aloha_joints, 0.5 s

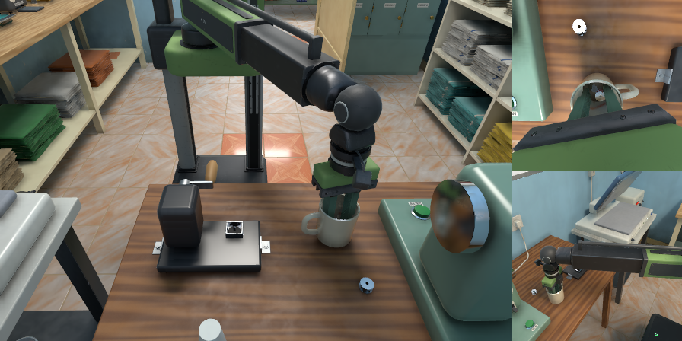R joints -26 244 0 -87 -168, 749 337 42, 5 1 -100, 23 -97 0, 29. Torso joints 598. Camera 1205 163 548, -78 1 -63, 1 100 0
[-0.452, 0.244, -0.007, -1.522, -2.927, 0.26, 0.598]

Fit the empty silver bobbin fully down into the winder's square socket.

[-0.452, 0.243, -0.008, -1.519, -2.927, 0.26, 0.649]
